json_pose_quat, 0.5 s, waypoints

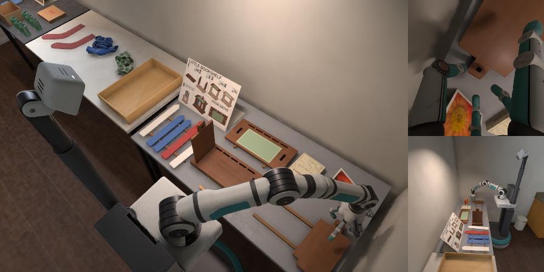R 595 -441 85, 0 0 -100, 38 92 0, 65, tips 0 -41 147, 111 -36 131, 24 33 147, -24 32 147, -111 -36 130. Base. Camera -87 -373 1365, 40 46 -79, 67 -74 -9
{"arm": {"position": [0.595, -0.441, 0.085], "rotation": [0.000, 0.194, 0.981, 0.002], "gripper": 0.065, "thumb": [0.000, -0.041, 0.147], "index": [0.111, -0.036, 0.131], "middle": [0.024, 0.033, 0.147], "ring": [-0.024, 0.032, 0.147], "little": [-0.111, -0.036, 0.130]}, "base": [0.000, 0.000, 0.000]}

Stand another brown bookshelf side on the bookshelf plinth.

{"arm": {"position": [0.598, -0.437, 0.025], "rotation": [0.002, 0.190, 0.982, 0.001], "gripper": 0.066, "thumb": [0.000, -0.042, 0.147], "index": [0.114, -0.037, 0.128], "ring": [-0.024, 0.033, 0.147], "little": [-0.113, -0.037, 0.130]}}
